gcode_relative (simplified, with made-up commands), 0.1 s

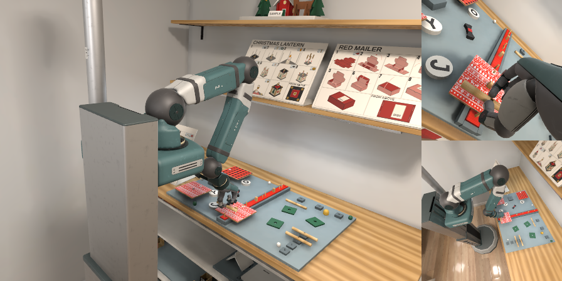R 373 3 948, 1 3 -100, 100 -8 1, 2, tips 18 34 106, 19 56 108, 6 45 64. Base. Camera -484 -718 1582, 68 66 -30, 71 -70 5

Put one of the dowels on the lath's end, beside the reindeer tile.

G91 G1 X-1.0 Y-0.7 Z-1.0 A0.0 B0.0 C0.0 S0.0
